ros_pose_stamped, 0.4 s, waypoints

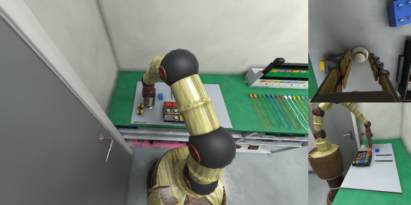R 569 131 903, 0 0 -100, -21 -98 0, 43. Base. Camera 48 182 1735, 53 -9 -84, -16 -99 0
pose: {position: {x: 0.5686, y: 0.1314, z: 0.9027}, orientation: {x: 0.994, y: -0.107, z: -0.001, w: 0.002}}
gripper: {position: 0.0426}
base: {forward: 0.0000, left: 0.0000, turn_left: 0.000}

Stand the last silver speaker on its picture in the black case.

pose: {position: {x: 0.5686, y: 0.1314, z: 0.9007}, orientation: {x: 0.994, y: -0.108, z: 0.000, w: 0.001}}
gripper: {position: 0.0186}
base: {forward: 0.0000, left: -0.0001, turn_left: 0.000}
